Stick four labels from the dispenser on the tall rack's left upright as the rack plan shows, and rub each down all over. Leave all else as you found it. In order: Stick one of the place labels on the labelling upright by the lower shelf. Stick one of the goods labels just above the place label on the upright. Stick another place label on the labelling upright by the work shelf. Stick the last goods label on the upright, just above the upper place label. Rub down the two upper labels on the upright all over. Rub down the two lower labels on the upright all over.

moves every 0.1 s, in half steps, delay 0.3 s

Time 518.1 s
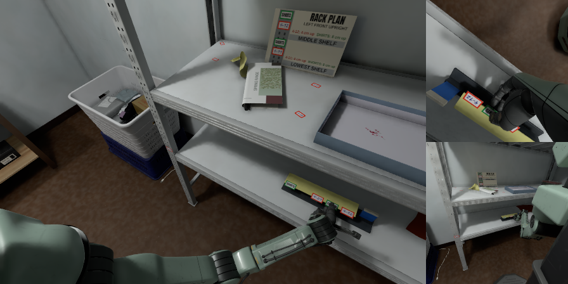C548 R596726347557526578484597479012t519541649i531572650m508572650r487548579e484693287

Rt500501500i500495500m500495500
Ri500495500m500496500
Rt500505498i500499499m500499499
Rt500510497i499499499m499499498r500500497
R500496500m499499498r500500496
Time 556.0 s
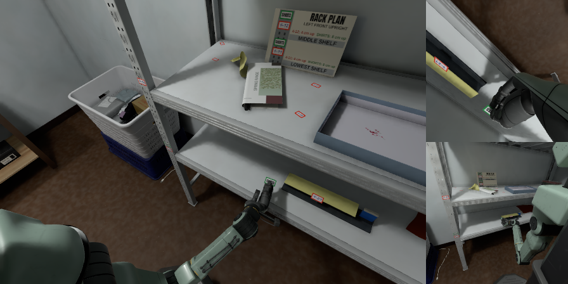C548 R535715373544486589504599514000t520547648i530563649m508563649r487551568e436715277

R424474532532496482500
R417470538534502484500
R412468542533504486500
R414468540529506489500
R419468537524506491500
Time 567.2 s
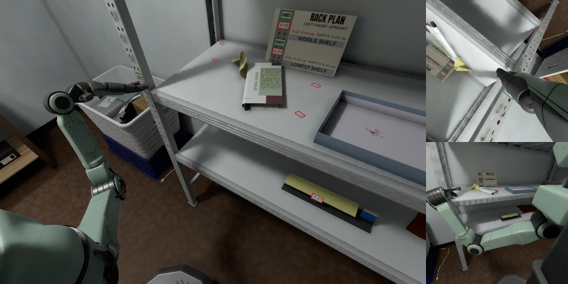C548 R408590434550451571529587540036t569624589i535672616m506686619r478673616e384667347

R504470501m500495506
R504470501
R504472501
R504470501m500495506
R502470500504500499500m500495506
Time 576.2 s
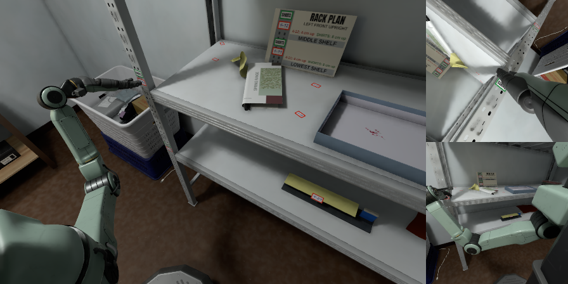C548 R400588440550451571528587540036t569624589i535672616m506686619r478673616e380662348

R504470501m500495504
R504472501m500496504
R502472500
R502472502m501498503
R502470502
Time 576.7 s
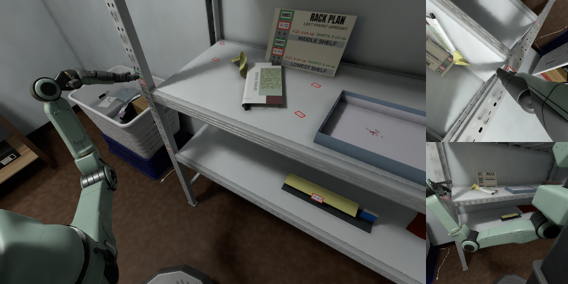C548 R400581440550451572528587540035t569624589i535672616m505684620r478673616e379656351

R502470500m501496505
R499478494
R494490489
R486524489m500497503
R479556492m500501499
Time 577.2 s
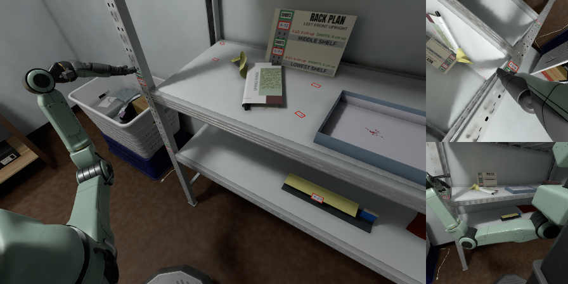C548 R400573440550451571528587540035t569624589i535672616m506684621r478673616e377650353

R479570494m500503497
R481572494
R481572494
R481568494
R487542495
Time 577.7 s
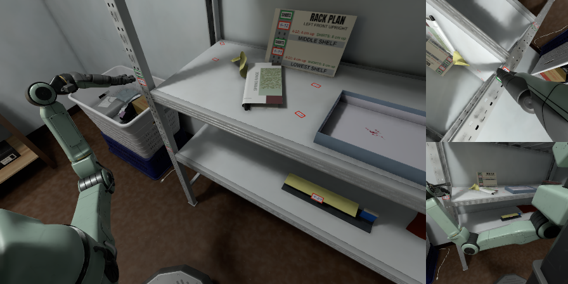C548 R396585437550450571529587541034t569624589i535672616m506683623r478673616e376658348

hold
hold
hold
hold
hold
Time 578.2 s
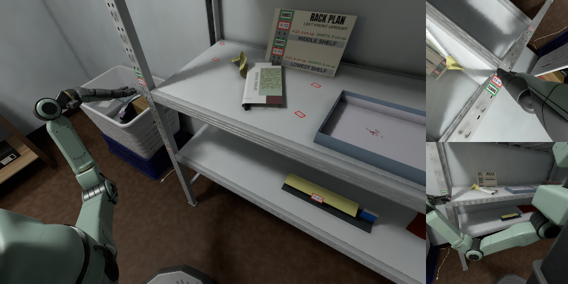C548 R392596436550450571529587541034t569624589i535672616m506683622r478673616e376668343

R501520496
R500546492498500502500
R500572490498502502500
R500590490
R504600493500502500500
R505600493502502500500
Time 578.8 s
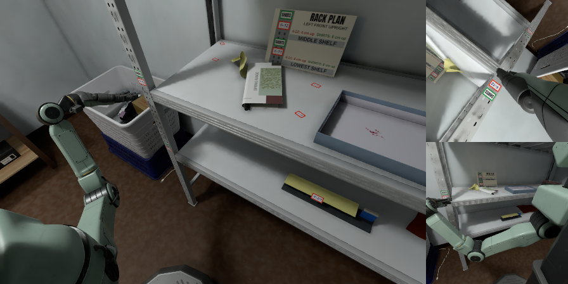C548 R392603435550451571528587540034t569624589i535672616m506683622r478673616e377671341

R507600493
R507600493500502500500
R509598494
R510598492
R510600492
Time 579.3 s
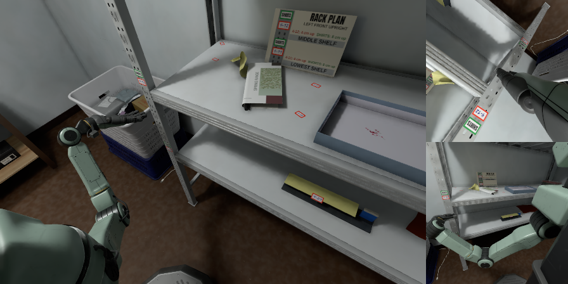C548 R394630433551451570529587540034t569624589i535672616m506683622r478673616e384687329

R510600492
R510600492
R512600492
R514598493
R514598493
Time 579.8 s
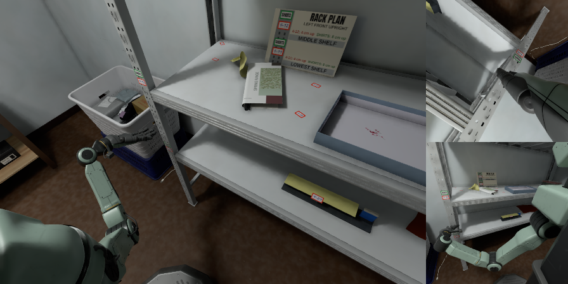C548 R396658431552450570529587540034t569624589i535672616m506683622r478673616e391699318

R516600493498498502500
R517598495
R521596498498498500500
R522594500
R520578502500498498500
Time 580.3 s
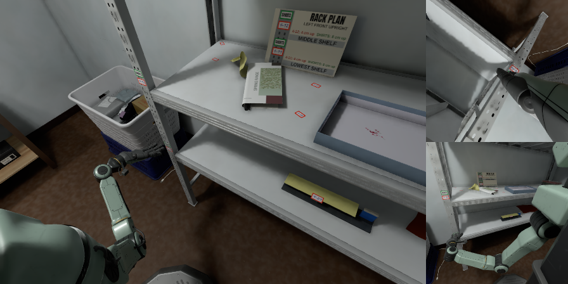C548 R400685429552451570528587540034t569624589i535672616m506683622r478673616e398706308

R516554503
R508528502500498500500
hold
hold
hold
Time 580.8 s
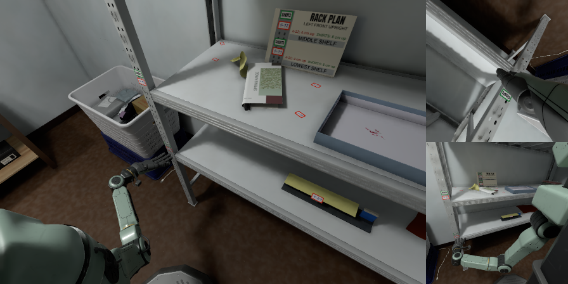C548 R405706430550450570529586541034t569624589i535672616m506683622r478673616e402708303

R508494512
R516490524
R518488524
R513486517
R506480509
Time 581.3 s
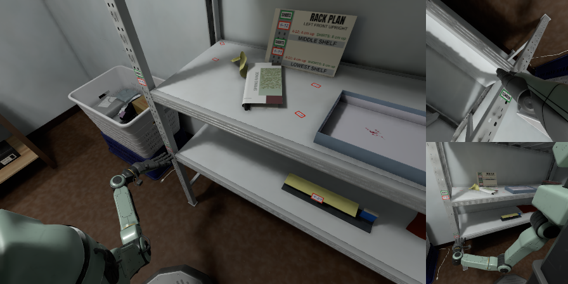C548 R406705431550450571529586541034t569624589i535672616m506683622r478673616e403708304

R503472505500500500500
R502468502m499497503
R502468502m499496504
R502468500m499496505
R502470500m499497504
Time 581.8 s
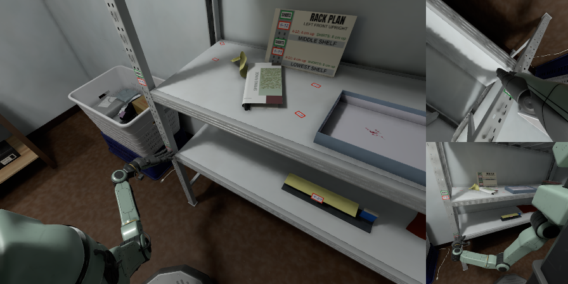C548 R408700434550451572528587540036t569624589i535672616m506686619r478673616e403707306

R502470502m500496505
R502470502
R502468500m500495505
R502468500m500495506
R502468502
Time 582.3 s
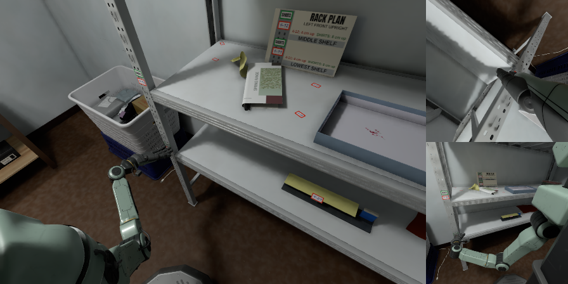C548 R408693434550452572528588539035t569624589i535672616m505685620r478673616e402707307

R502468500
R497474495
R492488490m501496505
R490534490
R487580493m500501499
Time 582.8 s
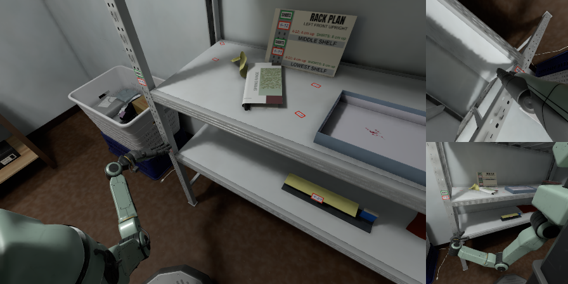C548 R408685434550452572528588539034t569624589i535672616m505684622r478673616e402706308

R489598502m500503496
R496586511
R505546515
R509504514
R506480509
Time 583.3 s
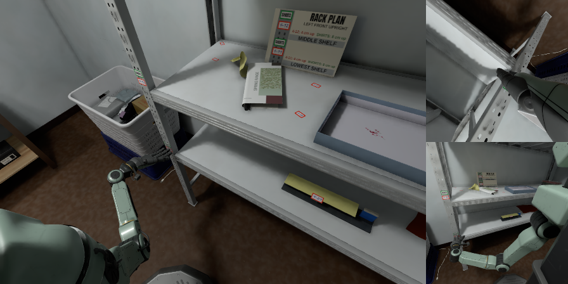C548 R405701433550450571529587541034t569624589i535672616m506682624r478673616e402707306

R505472505
R504468503
R502466502m500497504
R500466502m500496505
R502468502
